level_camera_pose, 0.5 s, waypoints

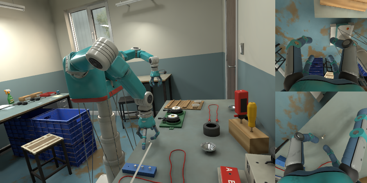R -1 429 769, -1 100 0, 96 1 -28, 20, tips 0 -17 111, 96 0 109, 0 17 111, -96 0 108. L 124 301 1459, -1 100 0, 41 1 -91, 64, tips 0 39 123, 39 0 123, 0 -38 123, -39 0 123. Base. Camera 453, -3 23 97, 99 13 0
R500607442499600500596501472020t500500500i500500500m500500500r500500500 L531575615499600500541501409064t500500500i500500500m500500500r500500500 B500500500

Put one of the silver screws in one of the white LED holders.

R500609444499600499596501472020 Lt500499500r499500500
